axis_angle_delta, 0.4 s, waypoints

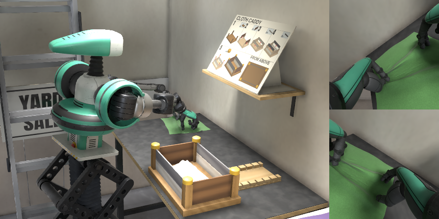R 662 93 818, 5 10 -99, 95 -30 2, 44, tips 16 17 125, 25 76 127, 7 77 127, -10 40 64, -22 40 58. L 713 251 812, -1 -10 -99, -96 29 -2, 0, tips 12 -47 119, 21 -40 122, 6 -60 122, -10 -43 56, -22 -42 51. Base. Camera -702 -1460 1660, 57 75 -34, 80 -60 2

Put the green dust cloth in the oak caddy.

right position: 0.0 0.0 -0.1; gripper: 6.4; thumb: 0.0 -1.0 -0.1; index: -0.2 1.1 -0.2; middle: -0.1 0.9 -0.2; ring: 0.0 0.0 0.1; little: 0.0 0.0 0.1
left position: 0.0 0.0 -0.2; rotation: -0.20 0.95 -0.26 0.2; thumb: 0.7 -2.1 -1.2; index: -0.5 1.2 -0.7; middle: 0.0 1.1 -0.4; ring: 0.0 0.0 0.0; little: 0.1 0.1 0.1
base: 0.0 0.0 0.0
